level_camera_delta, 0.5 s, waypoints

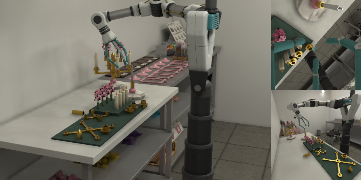R -71 488 2404, 49 87 -5, 86 -49 -13, 61, tips 0 -37 199, 32 18 199, -33 19 199. Base. Camera 728, 0 26 97, 100 0 0

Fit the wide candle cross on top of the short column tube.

R500500501500500500501t500500500i501500500m500500500 B497606500
